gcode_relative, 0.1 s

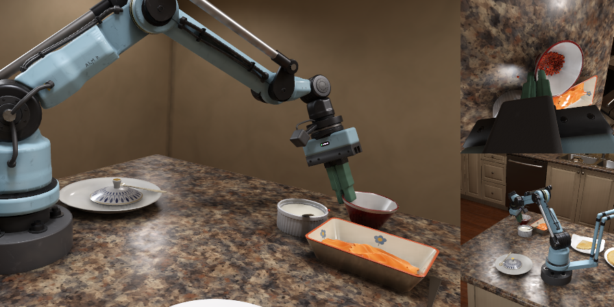R 569 41 60, 28 -33 -90, 58 -69 43, 5. Camera 150 -626 309, 26 94 -24, 97 -24 8

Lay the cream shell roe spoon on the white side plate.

G91 G1 X0.0 Y0.0 Z0.0 A0.0 B0.0 C0.0 S5.1
